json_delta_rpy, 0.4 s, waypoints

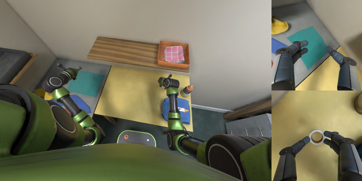R 592 -183 58, 29 -23 -93, -61 -80 1, 35, tips 0 -26 145, 12 27 147, -12 25 146. L 488 504 269, 59 40 -71, 70 -69 20, 47, tips 0 33 145, 12 -31 146, -12 -32 147. Base. Camera 96 9 869, 45 6 -89, 13 -99 0

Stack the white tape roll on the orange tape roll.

{"right": {"position": {"x": -71.3, "y": -102.5, "z": 84.0}, "rotation": {"roll": 2.9, "pitch": 4.7, "yaw": 0.2}, "grip": 0.16, "thumb": {"thumb_x": 0.0, "thumb_y": 10.0, "thumb_z": -2.4}, "index": {"index_x": 0.0, "index_y": -9.3, "index_z": -1.9}, "middle": {"middle_x": 0.0, "middle_y": -7.2, "middle_z": -1.7}}, "left": {"position": {"x": 0.1, "y": -0.1, "z": 0.0}, "thumb": {"thumb_x": 0.0, "thumb_y": 0.2, "thumb_z": 0.0}, "index": {"index_x": 0.0, "index_y": -0.2, "index_z": 0.0}, "middle": {"middle_x": 0.0, "middle_y": 0.5, "middle_z": 0.0}}}
